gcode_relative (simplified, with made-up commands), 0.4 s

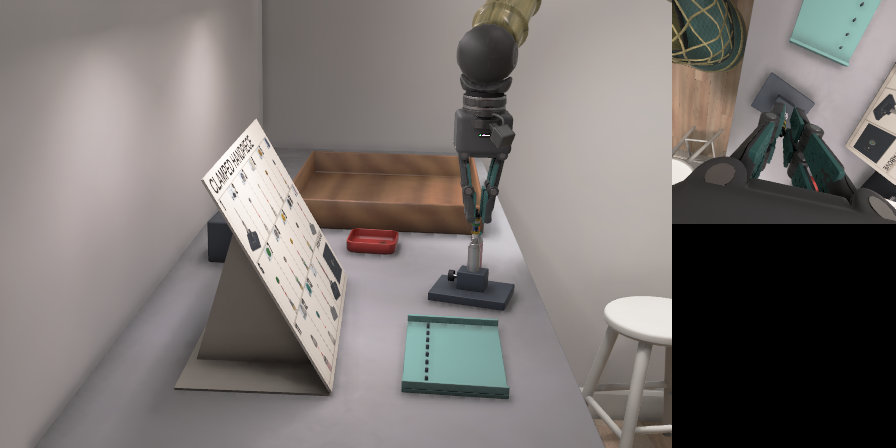R 591 -303 150, -1 -1 -100, 97 -25 0, 11. Camera 1080 919 497, -21 -94 -28, -98 21 2

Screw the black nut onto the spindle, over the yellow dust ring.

G91 G1 X7.5 Y-6.1 Z0.4 A0.3 B-0.7 C-46.0 S8.4
